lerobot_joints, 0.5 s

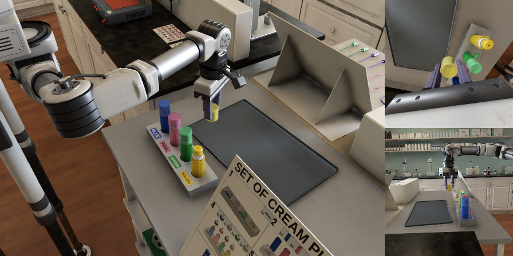R joints 90 105 -85 110 -74 90 -100, 622 -256 1037, 0 0 -100, -86 -50 0, 35. Torso joints 678. Base. Camera 226 -892 1654, 34 66 -67, 87 -49 -3
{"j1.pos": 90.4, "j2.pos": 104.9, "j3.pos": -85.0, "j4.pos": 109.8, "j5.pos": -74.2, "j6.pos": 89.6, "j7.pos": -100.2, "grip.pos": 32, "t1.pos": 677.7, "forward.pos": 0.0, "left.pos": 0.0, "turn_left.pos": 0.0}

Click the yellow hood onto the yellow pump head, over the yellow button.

{"j1.pos": 104.5, "j2.pos": 103.2, "j3.pos": -83.5, "j4.pos": 113.5, "j5.pos": -75.2, "j6.pos": 91.0, "j7.pos": -110.3, "grip.pos": 23, "t1.pos": 677.7, "forward.pos": 0.0, "left.pos": 0.0, "turn_left.pos": 0.0}
